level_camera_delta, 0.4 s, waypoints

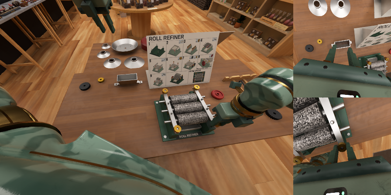R 284 378 142, 0 100 -1, 100 0 4, 25. L -166 172 478, 13 94 32, 97 -6 -23, 35. Base. Camera 1320, 0 82 58, 100 0 0

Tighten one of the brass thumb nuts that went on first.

R500500500500592500475 L500500500 B500500500
